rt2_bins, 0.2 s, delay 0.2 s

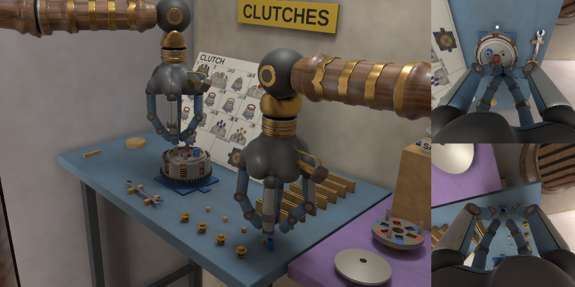R 499 -93 881, 0 0 -100, -27 96 0, 26, tips 0 -23 179, 23 0 179, 0 23 178, -23 0 179. L 641 234 946, 0 0 -100, -86 -51 0, 12, tips 0 16 178, 16 0 178, 0 -15 178, -15 0 178. Base. Camera -146 -354 1307, 80 48 -36, 52 -86 1

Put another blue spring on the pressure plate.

0 128 128 117 128 128 128 219 128 128 128 128 128 128 128 128 128 128 128 128 128 128 118 127 128 127 255 128 128 128 128 128 128 128 128 128 128 128 128 128 128 128
